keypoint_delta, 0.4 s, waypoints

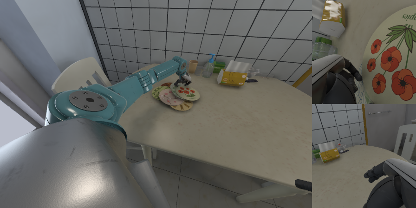R 343 261 68, -28 68 68, 92 0 38, 96, tips 15 -12 123, 21 106 124, 4 106 125. L 183 460 675, -23 93 28, -94 -13 -33, 33, tips 16 -14 109, 16 -80 110, 6 -44 74. Camera 1232, 0 69 72, 100 0 0

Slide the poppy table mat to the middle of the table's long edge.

R500500500 L501499497496500498504501501t500500500i500500500m500500500
